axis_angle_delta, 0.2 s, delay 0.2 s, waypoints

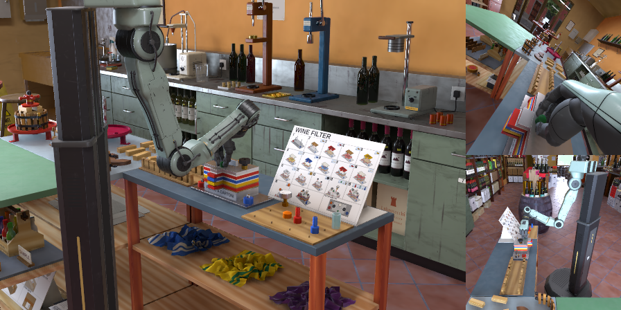R 320 382 135, -5 5 -100, -51 86 7, 10, tips 19 42 147, 32 72 149, 8 71 148, -14 52 67. Base. Camera 353 -1784 763, 0 96 -27, 100 0 -1

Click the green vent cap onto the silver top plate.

position: -0.1 0.0 -1.3; rotation: -0.94 0.35 0.00 0.7; gripper: 0.0; thumb: 0.5 3.1 -1.4; index: -0.4 -1.7 -0.7; middle: 0.0 -1.4 -0.7; ring: 0.0 -0.1 0.0
base: 0.0 0.0 0.0
